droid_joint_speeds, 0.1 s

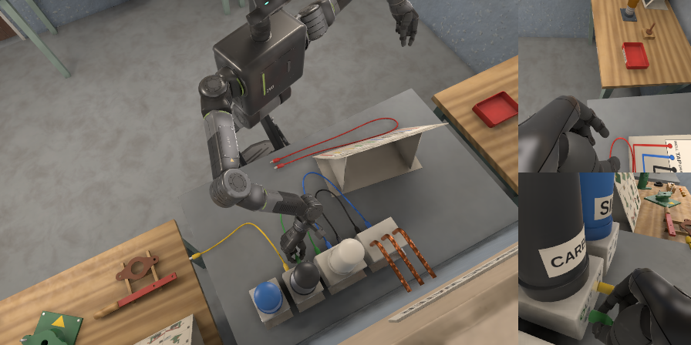R joints 89 35 -126 87 -125 83 5, 529 -344 886, 51 -11 -86, -30 -95 -5, 3, tips 15 35 124, 16 60 126, 7 45 62, -10 44 56, -22 42 50. L joints 127 108 -86 134 -93 103 -56, 286 431 1204, 54 -46 -71, -13 -88 46, 16, tips 15 -25 124, 16 -69 126, 7 -43 74, -10 -40 66, -21 -39 59. Torso joints 369. Base. Camera 630 -528 2089, -34 24 -91, 67 74 -6

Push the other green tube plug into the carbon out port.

[-0.01, -0.04, 0.01, -0.10, 0.02, -0.03, -0.06, 1.00, -0.002, 0.022, -0.011, 0.000, -0.010, -0.020, 0.000, 0.000, 0.000, 0.000, 0.000, 0.000, 0.000, 0.000, 0.000, 0.00, 0.00, 0.00, 0.00, 0.00, 0.00, 0.00, 0.83, 0.000, 0.000, 0.000, 0.000, 0.000, 0.000, 0.000, 0.000, 0.000, 0.000, 0.000, 0.000, 0.000, 0.000, 0.000, 0.000, 0.000, 0.000, 0.00]
